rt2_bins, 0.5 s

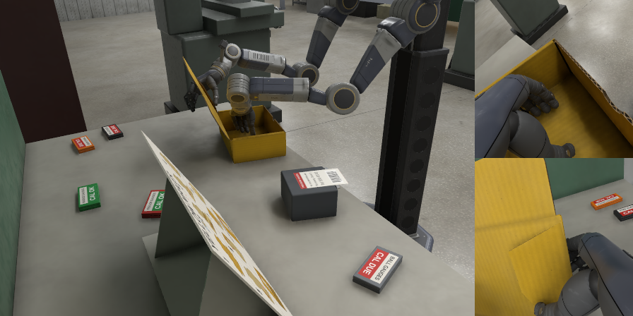R 651 -39 933, 11 81 -57, 99 -14 0, 59, tips 15 10 125, 21 84 125, 4 84 125, -13 85 122, -28 87 110. L 504 1 818, -16 -1 -99, 15 99 -3, 54, tips 18 -10 124, 21 -78 126, 4 -79 125, -13 -82 121, -27 -83 109. Base. Camera 837 1224 1380, -20 -87 -46, -97 25 -6

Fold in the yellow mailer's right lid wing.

0 107 113 128 128 128 128 128 128 128 128 128 128 128 128 128 128 128 128 128 128 128 128 128 128 128 128 128 128 151 128 128 128 128 128 128 128 128 128 128 128 128 128 128 128 128 128 128
